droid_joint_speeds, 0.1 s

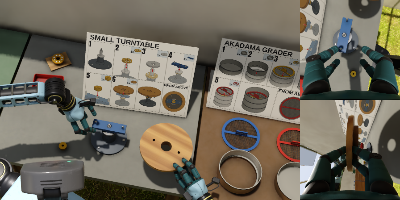R joints -4 29 6 102 122 -63 98, 483 -185 125, 44 89 11, 4 10 -99, 5, tips 18 -11 131, 19 10 130, -19 10 130, -19 -11 131. L joints 92 71 -85 124 -82 67 -96, 442 167 156, 22 -42 -88, -86 -51 2, 52, tips 19 34 131, 19 -34 131, -19 -34 131, -19 34 131. Torso joints 649. Base. Camera -275 -353 1717, 50 21 -84, 49 -87 8

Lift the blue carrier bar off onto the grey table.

[-0.01, 0.00, 0.00, 0.01, 0.00, 0.00, 0.00, 1.00, 0.000, 0.000, 0.000, 0.000, 0.000, 0.000, 0.000, 0.000, 0.000, 0.000, 0.000, 0.000, -0.18, -0.56, 0.05, -0.62, 0.25, -0.34, -0.67, 0.53, 0.000, 0.000, 0.000, 0.000, 0.000, 0.000, 0.000, 0.000, 0.000, 0.000, 0.000, 0.000, 0.000, 0.000, 0.000, 0.00]
